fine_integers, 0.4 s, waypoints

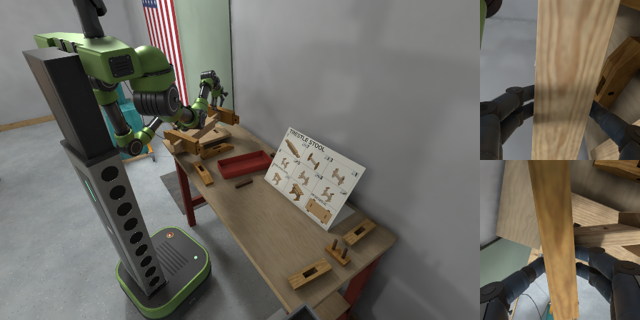R 702 137 202, 4 6 -100, -99 -15 -5, 28, tips 0 -22 144, 12 22 146, -12 22 147. L 487 102 144, 19 -98 -7, 2 8 -100, 50, tips 0 35 145, 12 -31 146, -12 -32 146. Base. Camera -333 -956 833, 61 54 -57, 65 -76 -2
70198,13669,20152,-23298,20060,103,2754,0,-2235,14438,1151,2221,14644,-1152,2237,14651,48668,10230,14446,-1672,21872,-20293,4956,0,3501,14495,1151,-3128,14605,-1152,-3202,14626,0,0,0

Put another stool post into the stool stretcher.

65787,13106,19874,-23477,20210,309,1275,0,378,13334,1152,30,13829,-1151,-91,13775,48697,10242,14613,-1789,21888,-20363,3513,0,409,13491,1152,-989,13943,-1152,-1008,14040,-2,2,0
